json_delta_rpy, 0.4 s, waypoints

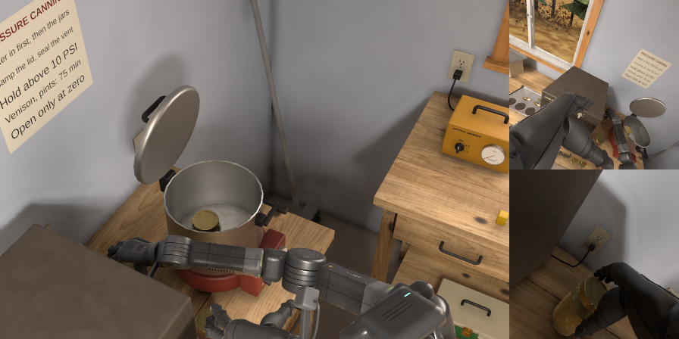R 769 -150 106, 29 1 -96, 96 3 29, 96, tips 15 -9 124, 21 103 125, 4 103 125, -13 104 122, -28 102 103. L 257 95 640, 38 -76 -53, -85 -51 11, 96, tips 15 12 123, 21 -106 124, 4 -106 125, -13 -107 122, -28 -104 102. Camera -27 589 1518, 35 -62 -71, -88 -48 -1

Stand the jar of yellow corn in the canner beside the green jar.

{"right": {"position": {"x": 0.3, "y": 0.1, "z": 0.3}, "grip": 0.84, "thumb": {"thumb_x": 0.1, "thumb_y": 9.7, "thumb_z": 0.3}, "index": {"index_x": -0.1, "index_y": -8.8, "index_z": 0.3}, "middle": {"middle_x": 0.0, "middle_y": -7.6, "middle_z": 0.0}, "ring": {"ring_x": 0.0, "ring_y": -7.6, "ring_z": 0.0}, "little": {"little_x": 0.0, "little_y": -2.3, "little_z": 1.7}}, "left": {"position": {"x": 0.3, "y": 0.1, "z": -0.1}}}
